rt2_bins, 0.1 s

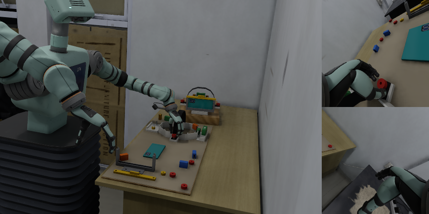R 391 -400 306, 0 0 -100, 100 0 0, 81, tips 13 -10 103, 18 89 104, 3 90 105. L 455 386 53, -1 -3 -100, -86 51 -1, 31, tips 12 -14 104, 18 -58 105, 3 -56 105. Base. Camera 752 -1147 685, -23 92 -30, 96 26 6

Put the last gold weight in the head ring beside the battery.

0 128 128 128 128 128 128 0 128 128 128 128 128 128 128 128 128 128 128 129 128 128 128 110 128 128 128 128 128 128 128 128 128 128 128 128
